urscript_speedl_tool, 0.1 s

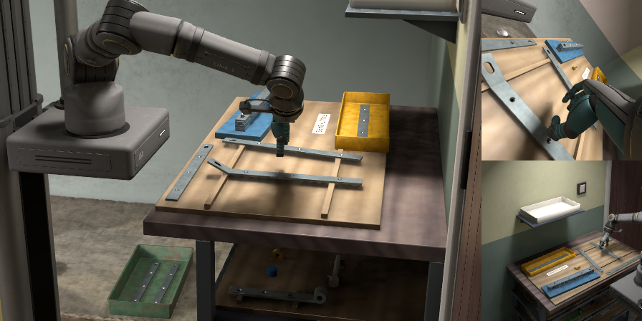R 81 561 1538, 0 100 0, 10 0 100, 19, tips 14 18 91, 14 61 91, 5 37 62. Base. Camera 622, 0 35 94, 100 0 0

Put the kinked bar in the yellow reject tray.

speedl(in_tool([-0.012, -0.035, 0.029, 0.03, -0.01, 0.14]), a=5)
rq_move(196)
set_thumb([0.000, 0.000, 0.000])
set_index([0.000, 0.000, 0.000])
set_middle([0.000, 0.000, 0.000])
set_base([0.000, 0.000, 0.00])
